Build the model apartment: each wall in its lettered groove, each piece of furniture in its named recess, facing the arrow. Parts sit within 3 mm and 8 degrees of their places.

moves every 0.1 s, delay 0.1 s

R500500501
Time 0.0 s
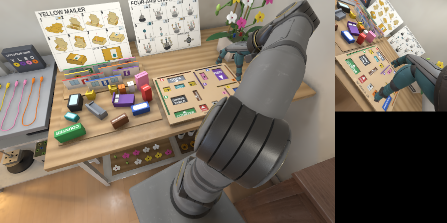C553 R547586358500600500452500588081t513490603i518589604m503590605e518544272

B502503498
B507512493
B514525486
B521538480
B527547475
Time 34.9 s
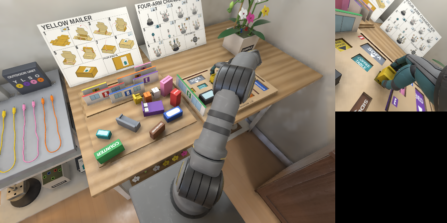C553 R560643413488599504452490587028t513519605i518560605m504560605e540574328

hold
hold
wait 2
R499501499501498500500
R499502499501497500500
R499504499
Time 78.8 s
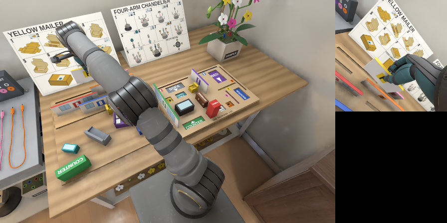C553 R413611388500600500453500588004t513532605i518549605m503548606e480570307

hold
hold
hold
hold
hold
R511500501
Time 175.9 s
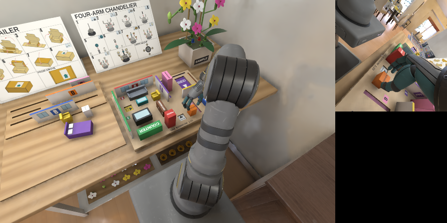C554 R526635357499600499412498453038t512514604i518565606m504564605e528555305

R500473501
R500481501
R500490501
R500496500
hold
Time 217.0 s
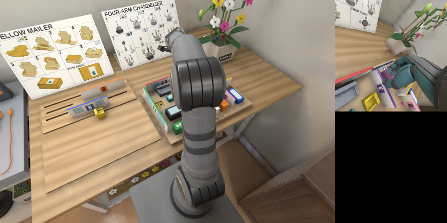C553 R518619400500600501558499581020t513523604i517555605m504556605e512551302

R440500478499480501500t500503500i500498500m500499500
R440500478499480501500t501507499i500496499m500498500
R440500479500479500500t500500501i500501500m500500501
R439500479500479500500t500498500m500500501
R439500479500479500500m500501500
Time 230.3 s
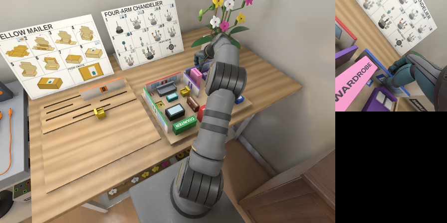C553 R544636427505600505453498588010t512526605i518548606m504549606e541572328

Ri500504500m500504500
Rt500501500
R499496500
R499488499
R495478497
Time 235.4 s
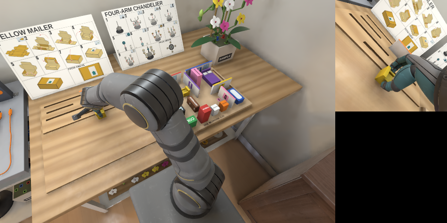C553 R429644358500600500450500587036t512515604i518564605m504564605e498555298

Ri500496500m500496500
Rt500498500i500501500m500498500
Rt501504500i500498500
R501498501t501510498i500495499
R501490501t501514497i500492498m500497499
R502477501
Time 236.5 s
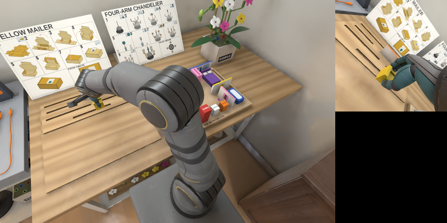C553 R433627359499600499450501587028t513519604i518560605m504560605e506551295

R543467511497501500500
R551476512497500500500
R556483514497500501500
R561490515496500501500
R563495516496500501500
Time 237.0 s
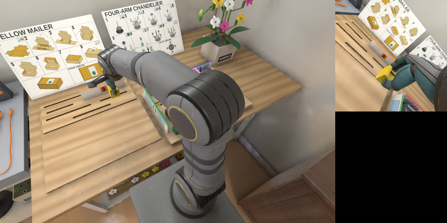C553 R447614362498600495452504588028t513519604i518560605m504560605e512546286

R564498516496500500500
R564499516497500500500
R561500515497500500500
R556501514
R546507511
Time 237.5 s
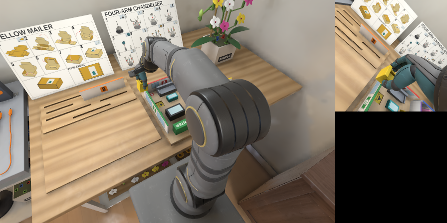C553 R477613369496599489452508588028t513519604i518560605m504560605e518545281

R535516509499500500500
R523533506
R514549504
R507555502
R504552501
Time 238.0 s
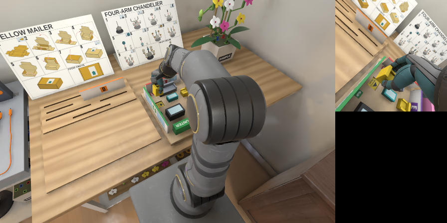C553 R490626372496599488452509587028t513519604i518560605m504560605e518545284

R502539501
R501527500
R500514500
hold
hold
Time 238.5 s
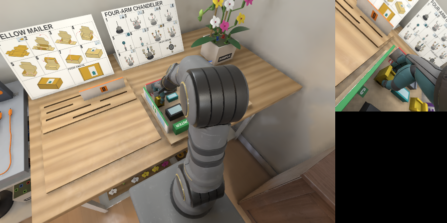C553 R491640372496599488452509588028t513519604i518560605m504560605e516547292

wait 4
R499499501
hold
hold
hold
R500500500
R500501499501501499500
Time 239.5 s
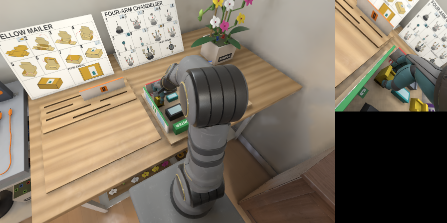C553 R490640372496599488452509587028t513519604i518560605m504560605e516547292

R500502498
R500503499501501499500
R501504500500501499500
R501504502
R501503502
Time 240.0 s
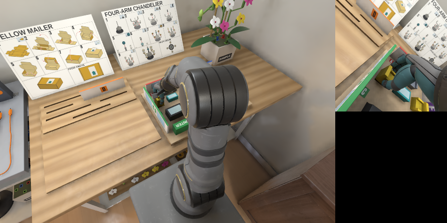C553 R490641371498599489454509588028t513519604i518560605m504560605e516547292

R500503502503500500500
R500504499506500499500
R499505497509500498500
R499505496510500497500
R499504497507500498500
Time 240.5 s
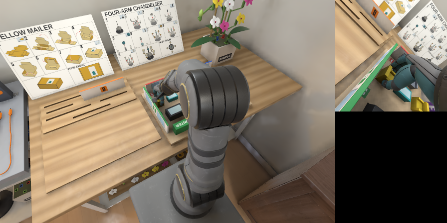C553 R490642371499600495454504589028t513519604i518560605m504560605e516547291

hold
hold
hold
R500500501t501510498i499494499m500496499
Rt500503500i500498500m500499500
Rt500499500i500501500m500501500
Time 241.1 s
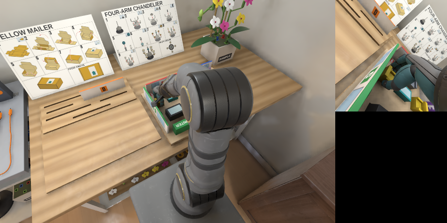C553 R490643371501600501454499589028t513519604i518560605m504560605e517546290

R500500500t500499500i500501500
Rt500498500i500502500m500502500
Rt500498500i500502500m500503500
Rt500497500i500504500m500504500
Rt500497500i500503500
hold
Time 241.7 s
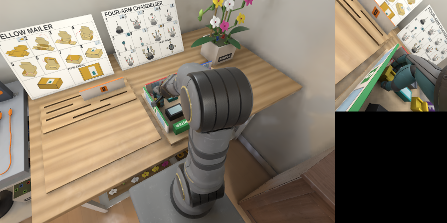C553 R490643371501600501454500589035t512516604i518563605m504564605e517546290

R500497501
R500489501i500501500
R499478501
R495463502
R489455504t500504500i500496500m500496500
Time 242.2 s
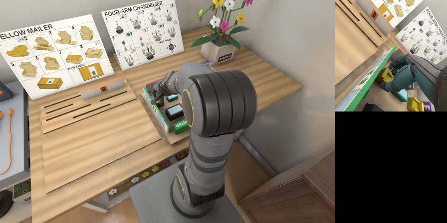C553 R490640371501600501454500589039t512513604i518565605m504566605e517546287

R480456507t500510500i500490500m500490500
R470466509t500503500i500499500m500499500
R459479513i499500500m500499500
R450489515t500503500i500496500m500496500
R444496517i500495500m500495500
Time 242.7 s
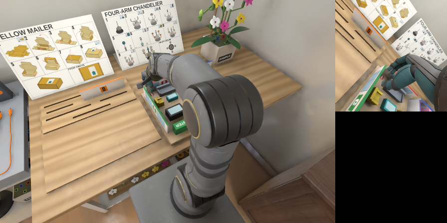C553 R480623374501600501454500589031t512518604i518562605m504561605e517545284

R442499517i500495500m500495500
R441500517i500499500m500499500
R442501518500500501500t501507498i500496499m500497499
R442501518t500502500i500498500m500498500
R443502518t500503499i500497499m500498499
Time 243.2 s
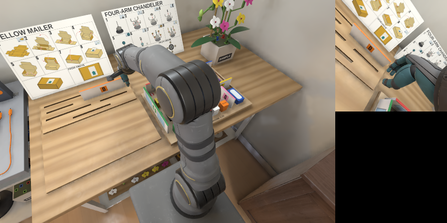C553 R455622381501600500454500589020t513523604i518556605m504556605e507549296

R443503517500500501500t500497501i500501501m500500501
R444505516t500501500i500499500m500499500
R449509515t500498501i500501501m500500501
R457512512t500500501
R472514508t500499500m500501500
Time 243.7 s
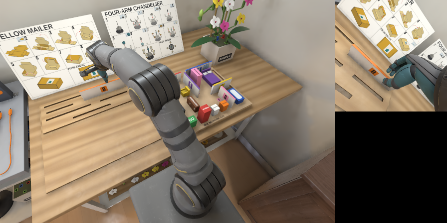C553 R432626390501600500452501588017t513524604i518554605m504554606e498561310

R485512505
R495508503
hold
hold
R501499500
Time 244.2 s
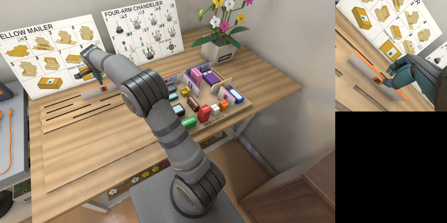C553 R426630392500600500452500588018t513524604i518555606m504555605e492567313

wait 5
R501508500
R501516499t500502501i500495500m500497500
R501520499t500504501i500493500m500495500
R500517499t500505500i500493500m500495500
R500510500t500507500i500493500m500494500
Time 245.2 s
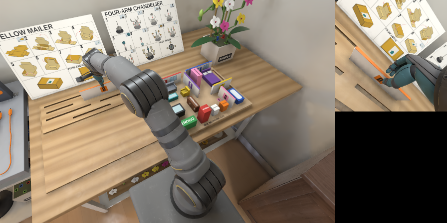C553 R426634392500600500452500588014t513525605i518551606m504552606e492567314

R500505500t500507499i500493499m500494499
Rt500504500m500494500
Rt500503499m500499500
Rt500508497i499494498m500499499
Rt501509497m500500499
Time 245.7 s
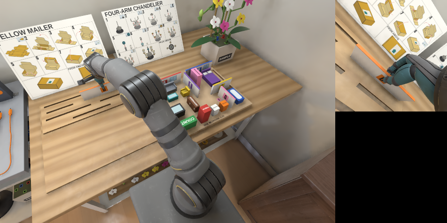C553 R426637392500600500452500588005t513528606i518546606m504546606e491568314

Rt501508498
Rm500499499
hold
R501496500
R501489500
R501475500
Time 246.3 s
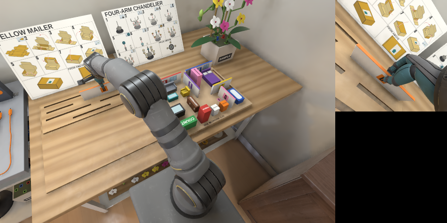C553 R426636392500600500452500588004t513530605i518546606m504547605e491568314

R500459501
R501446501
R503438501
R505436501
R507436501
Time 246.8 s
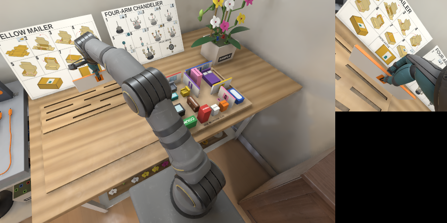C553 R426616392500600500452500588004t513530605i518546606m504547605e494565312

R511445501
R518460503
R530477505500501500500
R544489507500504500500
R557496508500509500500
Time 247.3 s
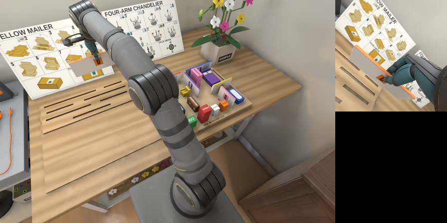C553 R434597393500600500453500588004t513530605i518546606m504547605e497562312

R564499509500514500500
R566500509500518499500
R565500510500521499500
R565500510500522499500
R564499510500523499500
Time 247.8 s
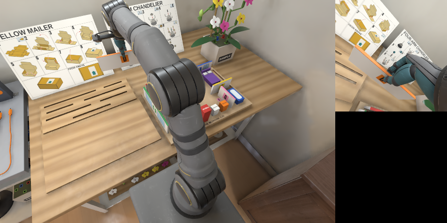C553 R458596396500600501477499597004t513530605i518546606m504547605e503553303

R564499509500523499500
R564499509500524499500
R564500509500524499500
R564500510500524499500
R563500510499523499500
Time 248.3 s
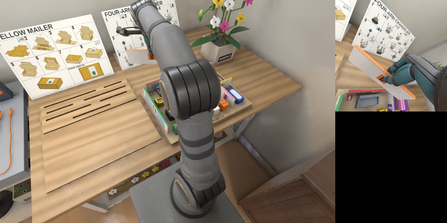C553 R486596400501600501513499599004t513530605i518546606m504547605e508550298

R564500510499523499500
R564500509500523499500
R564500509500524499500
R563499509500523499500
R563499510500523499500
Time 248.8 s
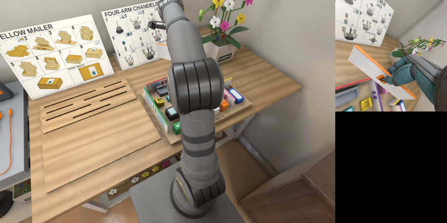C553 R515596404502600499547500588004t513530605i518546606m504547605e511550301

R563500510500523499500
R563500510500524499500
R564500510500523499500
R565500509500523499500
R565500509500520499500
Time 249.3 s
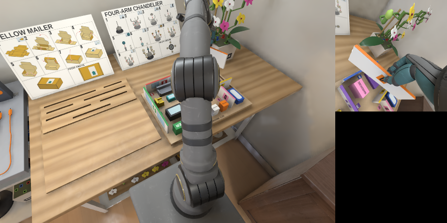C553 R544597410502600498572500569004t513530605i518546606m504547605e518556312

R564500509499517499500
R559501509499512499500
R551502508500508500500
R538512506
R526528504
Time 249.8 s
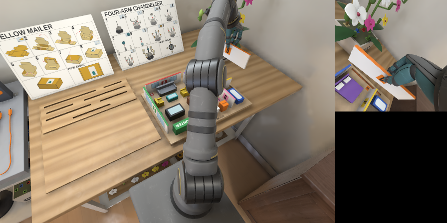C553 R573597414502600497587500549004t513530605i518546606m504547605e527566326

R516545502
R509557502500500499500
R505560501
R502558501
R501547500
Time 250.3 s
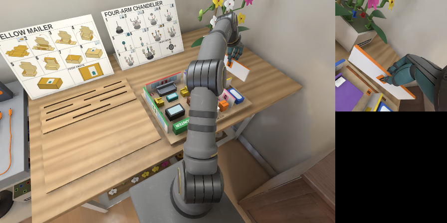C553 R576618412503600497588499547004t513530605i518546606m504547605e523568326

R500534500
R500520500
hold
hold
hold
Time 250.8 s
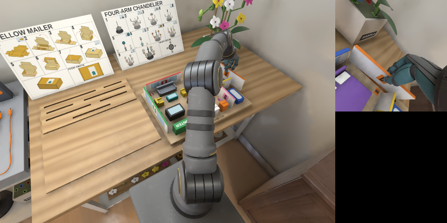C553 R580631415503600497587499549004t513530605i518546606m504547605e527571330

hold
hold
hold
R499499500
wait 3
R500501500501503501500
R500502500501506501500
R500503500
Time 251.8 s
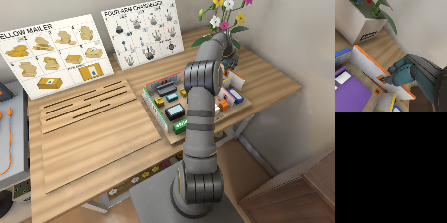C553 R579631415503600497587499549004t513530605i518546606m504547605e527571330

R500502500500503500500
R500500500
hold
hold
hold
R500501500
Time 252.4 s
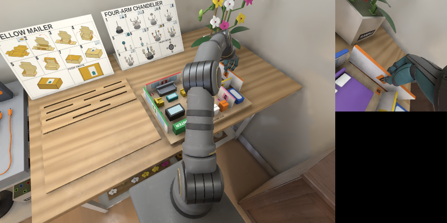C553 R579632415502600498590499544004t513530605i518546606m504547605e526572331

R500502500
R500504500
R500504501
R499504502
R499503502501500501500
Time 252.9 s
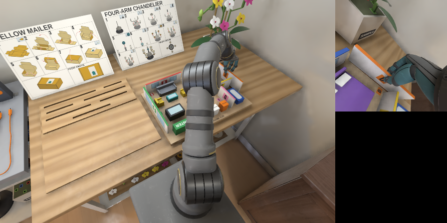C553 R579633415502600498590499544004t513530605i518546606m504547605e526572331

R499503500502500501500
R500504499502500502500
R501505498502500501500
R501504498502500501500
R500500500500500500500
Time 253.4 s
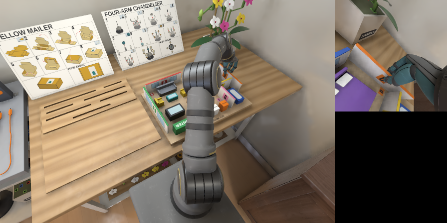C553 R576634412500600501591500542004t513530605i518546606m504547605e522571328

hold
hold
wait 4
R500499499
R501498497
R502497495
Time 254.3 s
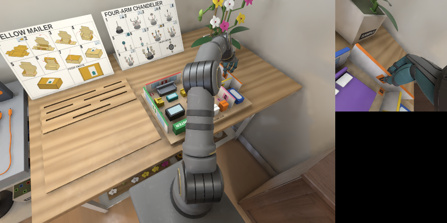C553 R579635415500600500590500544004t513530605i518546606m504547605e527572331

R502499497499500500500
R500502500498500499500
R499504502497500499500
R498504502
R499503502498500499500
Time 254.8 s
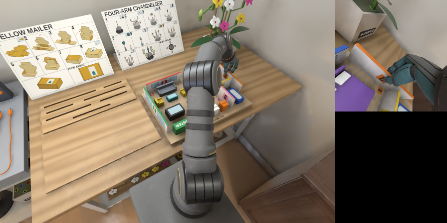C553 R576634411501600498591500542004t512530605i518546606m504547605e521571328

R500500500500500500500
hold
hold
hold
hold
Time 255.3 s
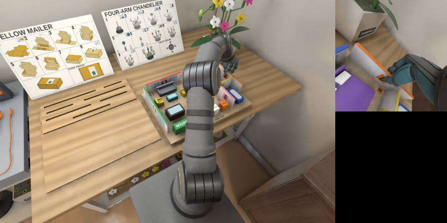C553 R576634411501600497591500542004t513530605i518546606m504547605e522571329

hold
R500497500501500500500
R500494500
R500492500
R500492500
R500494501499500501500
R500495502
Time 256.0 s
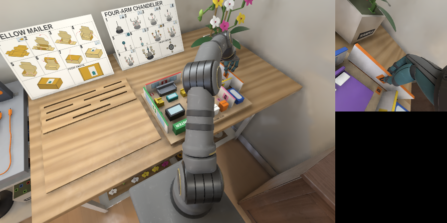C553 R580633414501600498590500544004t512530605i518546606m504547605e526571330

hold
hold
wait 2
R499501500501501500500
R499502500503501500500
R499504500
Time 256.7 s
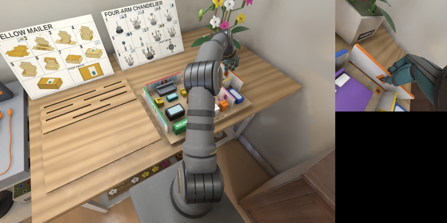C553 R580632415500600498590501543004t512530605i518546606m504547605e527572330

R500505499
R500505499500500499500
R501504498
R500504499499500499500
R500504500498500499500
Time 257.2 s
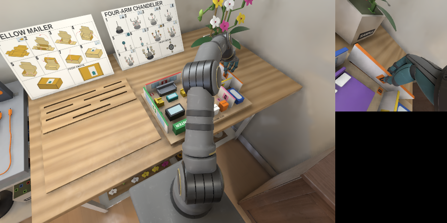C553 R580634415501600500590499543004t512530605i518546606m504547605e526571330

R499504502497500499500
R499504502
hold
R500500500
hold
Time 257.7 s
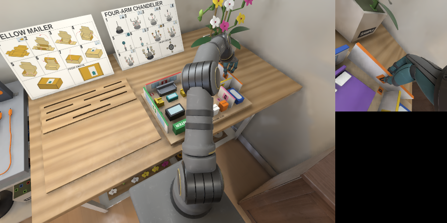C553 R576634412502600497591499542004t512530605i518546606m504547605e521572329

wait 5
R500499499501500500500
R501498499
R500499499500500499500
R500501501498500499500
R499503502497500498500
R499504503497500499500
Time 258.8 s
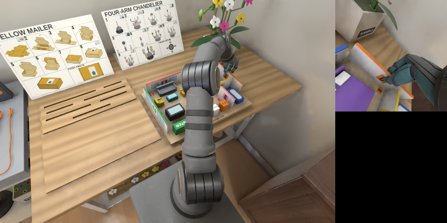C553 R576634411503600497591499542004t512530605i518546606m504547605e521572329

R498504502498500499500
R500499500500500500500
hold
R501499499
hold
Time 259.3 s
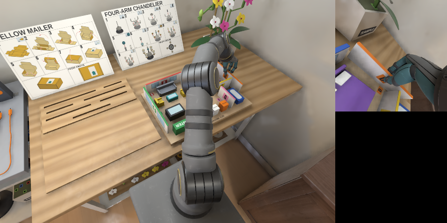C553 R576634412504600495591499542004t512530605i518546606m504547605e521573330

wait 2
R500497500
R500494500
R500492500
R500492500
R499494501
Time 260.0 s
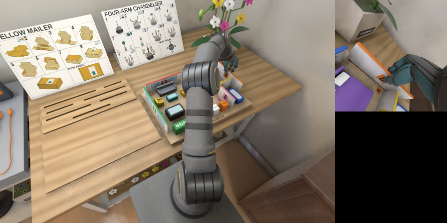C553 R580633414504600495590499543004t512530605i518546606m504547605e526573331

R499495501
hold
R499499501
hold
hold
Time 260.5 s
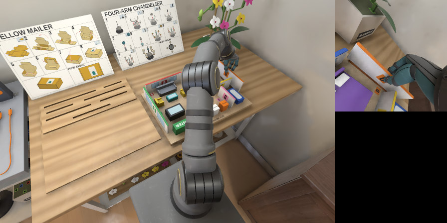C553 R580632415504600495590499543004t512530605i518546606m504547605e526573331

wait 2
R500501500501500500500
R500503500502501500500
R500504500
R500505499
R501504499
